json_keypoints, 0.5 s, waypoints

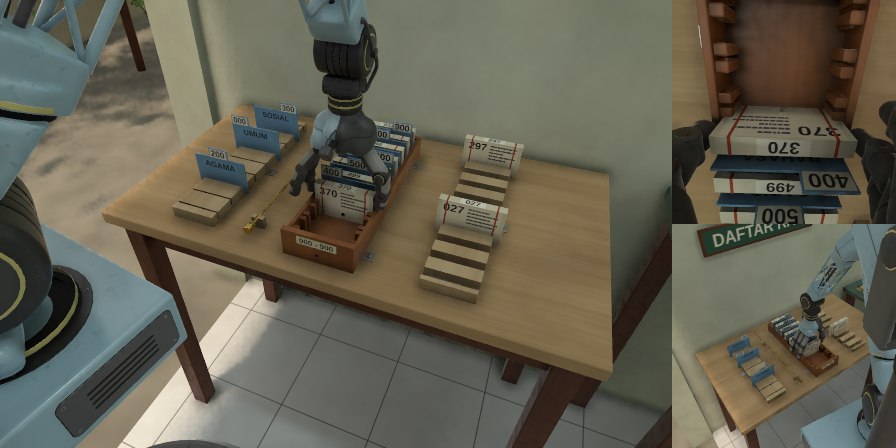R 617 -74 75, 0 1 -100, -13 99 1, 123, tips 0 -75 176, 30 95 176, 0 71 179, -30 94 176. Base. Camera -18 -456 613, 65 41 -64, 52 -85 -2
{"arm": {"points": [616.7, -75.2, 195.3, 626.1, -144.3, 74.4, 607.0, -3.0, 76.2], "thumb": [0.0, -74.6, 176.2], "index": [30.3, 94.7, 176.2], "middle": [0.0, 71.3, 178.9], "ring": [-30.3, 94.2, 176.2]}, "base": [0.0, 0.0, 0.000]}

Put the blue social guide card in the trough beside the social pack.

{"arm": {"points": [616.6, -75.3, 217.2, 627.1, -151.9, 96.2, 605.9, 4.4, 98.2], "thumb": [0.0, -81.4, 176.8], "index": [30.3, 115.0, 165.1], "middle": [0.0, 79.2, 178.6], "ring": [-30.3, 114.4, 165.1]}, "base": [-0.3, 0.0, 0.000]}
